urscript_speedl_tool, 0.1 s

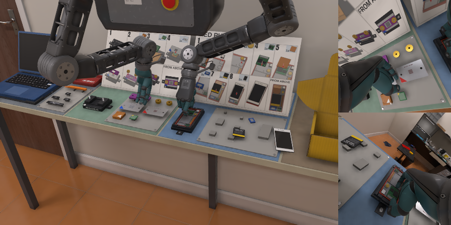R 27 729 1147, 0 100 10, -37 9 -92, 21, tips 17 22 107, 17 72 108, 6 45 63, -10 43 56. L -157 689 1183, -25 77 -59, -6 -62 -79, 15, tips 15 -32 124, 21 -62 126, 4 -62 125, -12 -63 122. Camera 743, -4 54 84, 100 7 0

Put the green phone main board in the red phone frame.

speedl(in_tool([0.010, -0.003, -0.037, -0.22, 0.07, 0.06]), a=5) # right
rq_move(200) # right
set_thumb([-0.002, 0.014, -0.001]) # right
set_index([0.005, -0.011, -0.001]) # right
set_middle([0.000, -0.005, 0.035]) # right
set_ring([0.000, -0.005, 0.025]) # right
speedl(in_tool([0.000, 0.000, 0.000, 0.00, 0.00, 0.00]), a=5) # left
rq_move(215) # left
set_thumb([0.000, 0.000, 0.000]) # left
set_index([0.000, 0.000, 0.000]) # left
set_middle([0.000, 0.000, 0.000]) # left
set_ring([0.000, 0.000, 0.000]) # left
